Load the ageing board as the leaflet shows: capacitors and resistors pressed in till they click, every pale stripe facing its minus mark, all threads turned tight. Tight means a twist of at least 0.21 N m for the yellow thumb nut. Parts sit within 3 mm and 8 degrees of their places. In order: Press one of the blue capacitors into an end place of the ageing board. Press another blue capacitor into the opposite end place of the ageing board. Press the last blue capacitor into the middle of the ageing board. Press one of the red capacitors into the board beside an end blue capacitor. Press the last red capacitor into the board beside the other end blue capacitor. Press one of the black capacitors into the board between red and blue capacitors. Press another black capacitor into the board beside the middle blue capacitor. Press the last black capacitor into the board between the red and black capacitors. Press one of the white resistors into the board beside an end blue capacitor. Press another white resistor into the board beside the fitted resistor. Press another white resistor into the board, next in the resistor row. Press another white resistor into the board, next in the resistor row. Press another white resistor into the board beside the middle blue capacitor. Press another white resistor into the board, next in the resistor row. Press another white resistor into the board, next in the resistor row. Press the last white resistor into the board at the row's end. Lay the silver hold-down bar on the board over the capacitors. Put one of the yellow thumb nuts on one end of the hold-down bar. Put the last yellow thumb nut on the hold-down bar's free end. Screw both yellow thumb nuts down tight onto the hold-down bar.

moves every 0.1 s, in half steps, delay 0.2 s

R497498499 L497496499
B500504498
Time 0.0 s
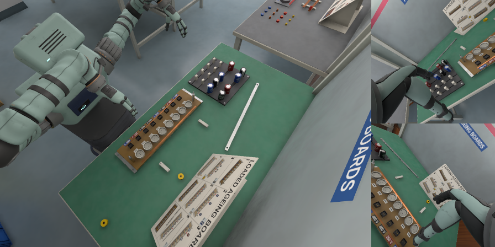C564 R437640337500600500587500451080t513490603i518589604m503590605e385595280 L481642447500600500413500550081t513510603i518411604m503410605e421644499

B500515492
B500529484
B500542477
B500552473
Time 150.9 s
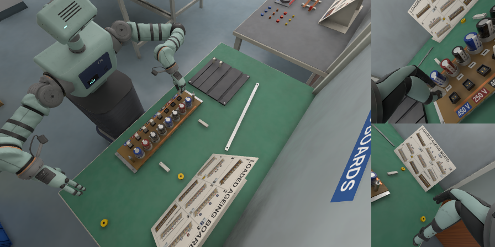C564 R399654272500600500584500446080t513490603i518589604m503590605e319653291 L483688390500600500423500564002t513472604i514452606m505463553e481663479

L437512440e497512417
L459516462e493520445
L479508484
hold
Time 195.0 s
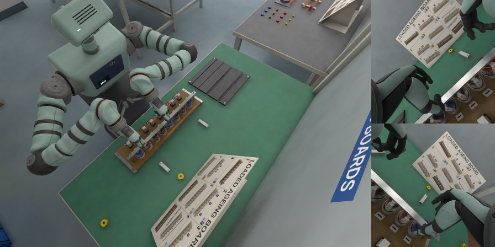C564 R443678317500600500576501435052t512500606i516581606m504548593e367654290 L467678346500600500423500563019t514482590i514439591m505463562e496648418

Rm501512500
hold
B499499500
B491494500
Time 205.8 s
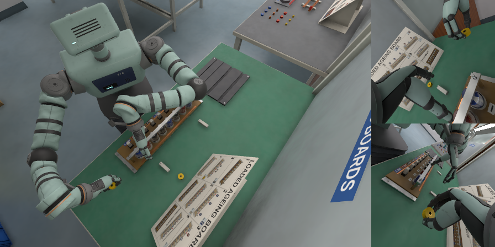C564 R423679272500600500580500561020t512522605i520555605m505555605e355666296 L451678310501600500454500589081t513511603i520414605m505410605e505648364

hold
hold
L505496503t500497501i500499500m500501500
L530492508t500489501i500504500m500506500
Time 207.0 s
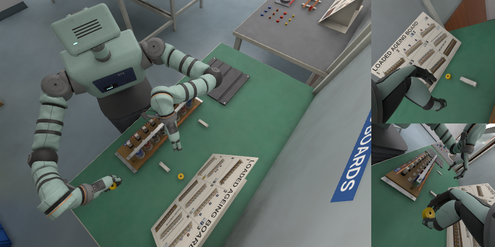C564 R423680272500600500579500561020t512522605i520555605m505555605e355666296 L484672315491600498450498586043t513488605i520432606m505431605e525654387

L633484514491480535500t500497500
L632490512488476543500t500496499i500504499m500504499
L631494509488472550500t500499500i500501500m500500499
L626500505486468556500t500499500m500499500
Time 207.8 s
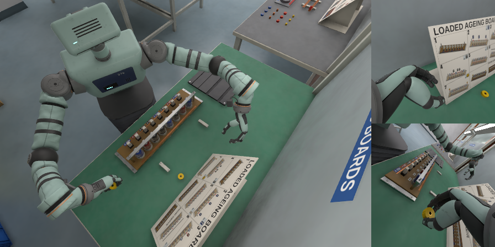C564 R423679273500600500579500561020t512522605i520555605m505555605e355666296 L540668318437572471433468567032t513483604i520439606m505438605e533663411

L511536462493486524500
L496520473498492511500
L492504490
hold
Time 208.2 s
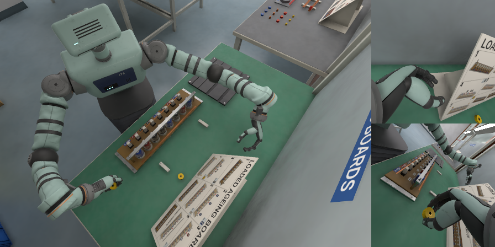C564 R424679272500600500579500561020t512522605i520555605m505555605e355666296 L552676311423544453436450559032t513483604i520439606m505438605e530668404

hold
hold
Rt503514496i498491498m500495499
L496496499
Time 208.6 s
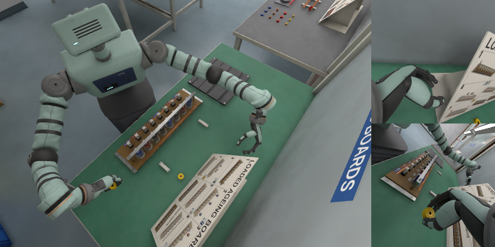C564 R423679273500600500579500561020t512522605i520555605m505555605e355666296 L552677309423543452436450558032t513483604i520439606m505438605e529669403

L493496500
hold
hold
hold
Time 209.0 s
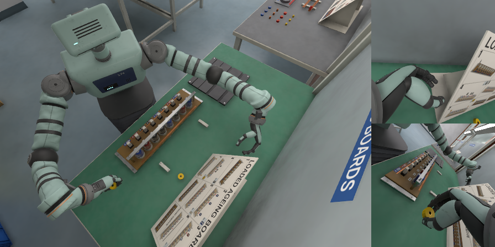C564 R423679272500600500579500561021t514522604i520556606m505555605e355666296 L551677309423543452436450558032t513483604i520439606m505438605e529669403

L480494491498498499500
Rt500514496m500495498 L462494477
L456496465500498500500
L457494459
L466496468
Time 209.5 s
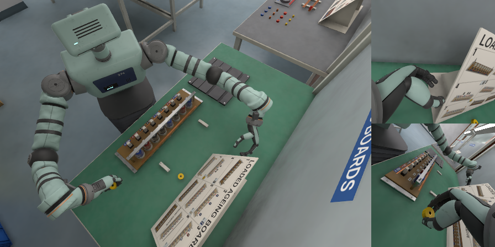C564 R423679273500600500579500561021t513522604i520556606m505555605e355666296 L548677306424543452435450557032t513483604i520439606m505438605e529670403

L477496477
L487496491
hold
L498496503
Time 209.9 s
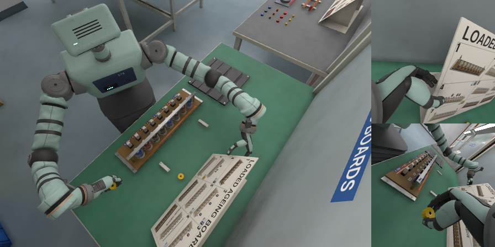C564 R423680272500600500579500561020t512522604i520556606m505555605e355666296 L541676299424543451435450557032t513483604i520439606m505438605e527671398

hold
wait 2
L499496502
L501496503
hold
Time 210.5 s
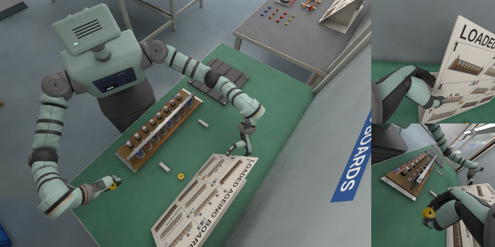C564 R423679272500600500579500561020t512522604i520556606m505555605e355666296 L540676299424543451435450557032t513483604i520439606m505438605e527671398

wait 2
Lt500495500i500507499m500505500
hold
Lm500505500
Lt500496500i500504500m500505500
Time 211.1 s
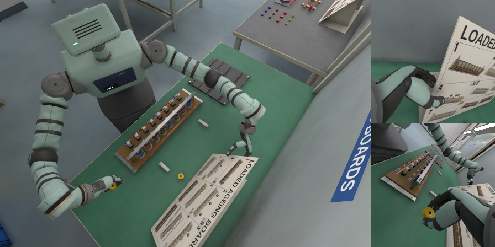C564 R423679272500600500579500561020t512522604i520556606m505555605e355666296 L540676299424543451435450557030t513482604i520440606m505439605e527671398

Lt500496500i500504500m500505500
Lt500496500m500505500
Lt500496500i500504500m500505500
Lt500496500i500504500m500505500
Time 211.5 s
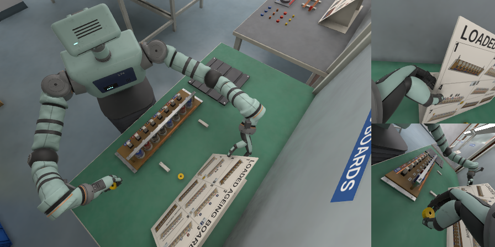C564 R423679272500600500579500561020t512522604i520556606m505555605e355666296 L541676299424543451435450557018t513477604i520447605m505446605e527671398

Lt500496500i500504500m500505500
Lt500496500i500504500m500505500
Lt500495500i500504500m500505500
Lt500501500i500505500m500505500
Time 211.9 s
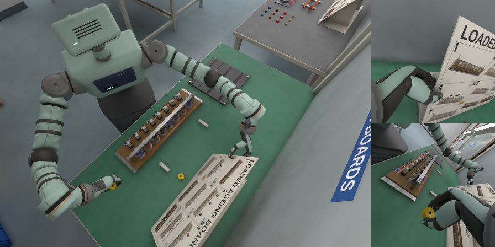C564 R423679272500600500579500561020t512522604i520556606m505555605e355666296 L541676299424543451435450557008t513472604i520452605m505452605e527671398

Lt500499500m500502500
Lt500494498i500501499m500502498
Lt501486495i499503497m499505496
Lt502480492i498506496m499507495
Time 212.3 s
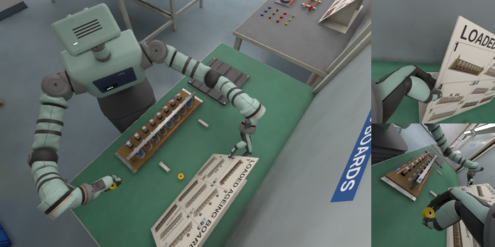C564 R423679272500600500579500561020t512522604i520556606m505555605e355666296 L541676299424543451435450557002t513471605i520456605m505456606e527671398

L503496492t502483493
L513494477500498500500m500508496
L519494465500496500500
L518496459
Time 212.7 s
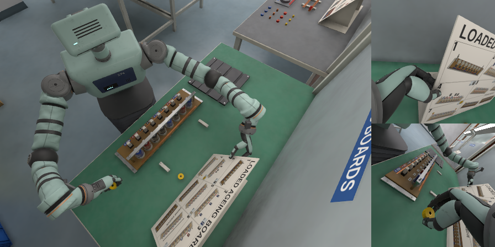C564 R423679273500600500579500561020t512522604i520556606m505555605e355666296 L541676298424543451435450557000t513467604i519456604m505457604e527670397

L510498471
L502496489
hold
hold
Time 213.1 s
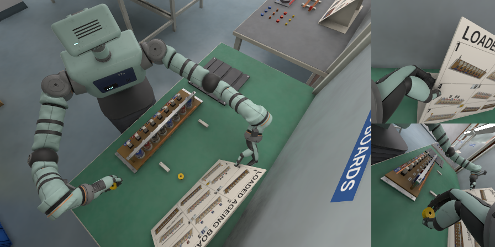C564 R423680272500600500579500561020t512522604i520556606m505555605e355666296 L545676290425543450434450556000t513467604i519457604m506456605e523665387

L499496502500498500500
Lt501492497i499503499m499504498
Lt500499500i500499500m500501500
Lt500501500m500499500
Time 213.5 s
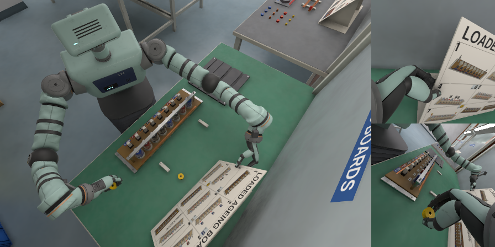C564 R423679273500600500579500561020t512522604i520556606m505555605e355666296 L545676290425543450434450556000t513467604i519456604m506456605e523665386

Lt500501500i500498500m500498500
Rt500514497 Lt500502500i500498500m500498500
Lt500502500i500497500m500497500
Lt500509500i501491501m500489500
Rt501510497i499494498m500496498 Lt500514500i501485501m500484500
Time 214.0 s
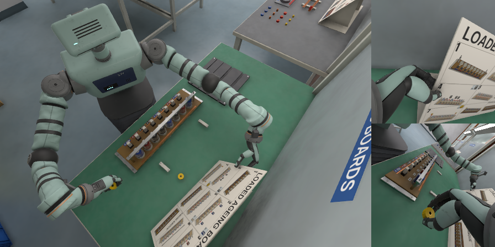C564 R423679272500600500579500561021t512522605i520555606m505555605e355666296 L545676289425543450434450556003t513470604i519454604m506454605e523665386

Lt500512500
Li500492500m499492500
Rm500497499 Li500496500
hold
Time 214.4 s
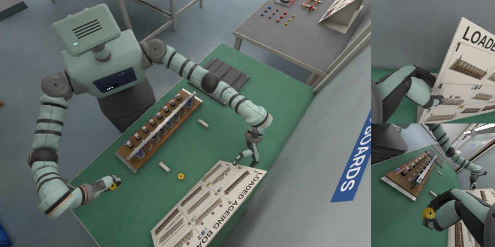C564 R423679272500600500579500561021t511521604i519555605m505555605e355666296 L546676289425543450434450556030t513482604i520440605m506439605e523665386

hold
hold
L500496507
L509496516
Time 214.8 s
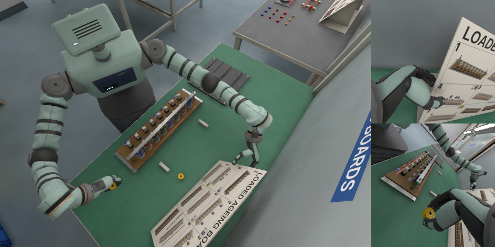C564 R423679272500600500579500561021t511521604i520555605m505555605e355666296 L546676289425543450434450556034t512484604i520438605m505437605e523665386

L524496528
L539498543
Rt503510498m500496499 L543498548
L537496542
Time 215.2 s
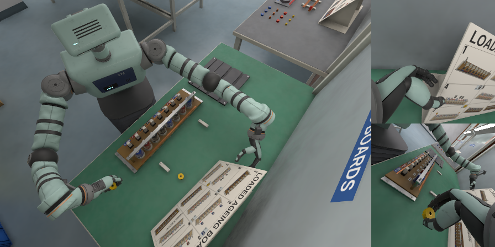C564 R423679272500600500579500561021t511521604i520555605m505555605e355666296 L550676293425543450434450556034t512484604i520437605m505437605e524664388

L513496538503502492500
L475496541508504481500
L447498544516508465500
L434498547526516447500
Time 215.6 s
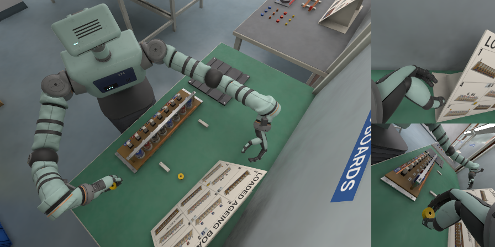C564 R423680272500600500579500561021t513521604i520555605m505555605e355666296 L555677302427547451432452555034t512484604i520437605m505437605e527664393

L434498545532520435500
L437498540535520430500
L438498538535520430500
L433500542535520430500
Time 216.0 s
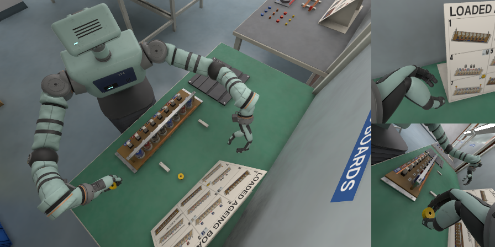C564 R423679273500600500579500561021t513521604i519555605m505555605e355666296 L543678313450582470422472556034t512484604i520437605m505437605e531665406

L434500545530518438500
L437502544522514457500e501488496
Rt500511498i500494499 L453502534514508476500
L477498516
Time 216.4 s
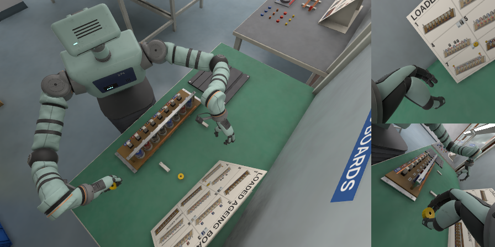C564 R423680272500600500579500561021t513521604i519555605m505555605e355666296 L531680322493600495422498562034t513484604i520437605m505437605e533658409

hold
hold
hold
L478500483500496500500t500503500i500497500m500497500
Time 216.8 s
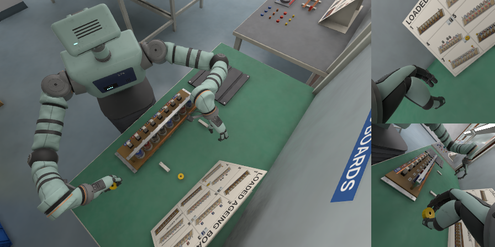C564 R423679272500600500579500561021t512521605i520555606m505555605e355666296 L527680326500600499423500564034t512484604i520437605m505437605e533657409

L455506460500492500500
L433516435500482500500m500498500
L418524418500470500500
L406528410500458500500
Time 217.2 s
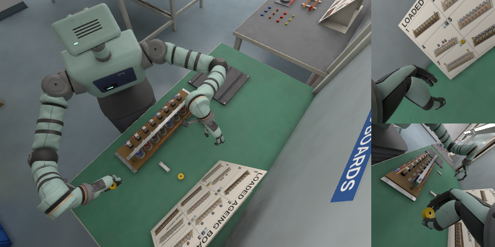C564 R423679273500600500579500561021t512521605i520555606m505555605e355666296 L521682319500600500420500560039t512486604i520435605m505435605e531657403

L403530408498452499500e407494365
L403534411498456499500e392500377
L412538419498464499500e388506398
L434540441497476498500e408518429
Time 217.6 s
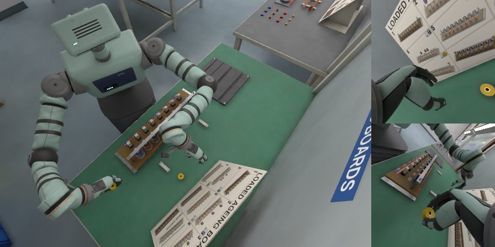C564 R423679272500600500579500561021t512521605i520555606m505555605e355666296 L501689299500600501405499532040t512487604i520435605m505434605e517656376

L457538464497488498500
L480524484497496501500
Rt502510498
hold
